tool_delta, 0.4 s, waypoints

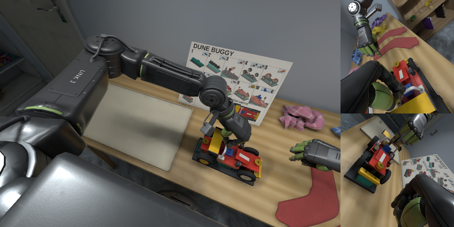R 434 517 171, -10 95 29, -81 -25 53, 0, tips 21 44 80, 17 48 124, 6 43 75, -10 40 66, -22 39 60. L 203 477 213, 1 100 -1, -91 1 41, 0, tips 15 -42 123, 24 -49 125, 5 -51 124, -10 -41 60, -22 -40 54. Base. Head 22 55. Camera 626, 0 82 58, 100 0 0

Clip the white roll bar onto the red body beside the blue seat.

R500500501500500500500t500499499i500500500m500500500r500500500l500500500 L499504516499500500500t501495499i499502499m501502500r500500503l501501502 B500500500
